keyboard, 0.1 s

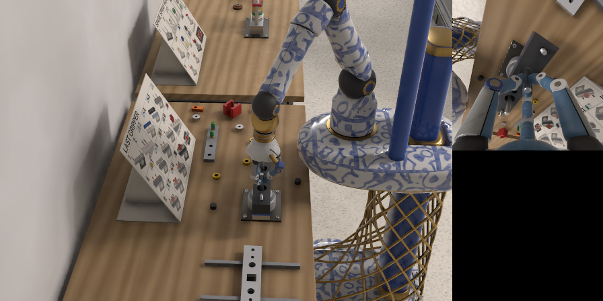R 83 1145 1398, -2 100 2, -100 -3 7, 6, tips 0 -10 146, 8 5 146, -11 6 146. Base. Camera 2142, -1 60 80, 100 2 0

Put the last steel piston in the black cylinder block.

> f3 z3
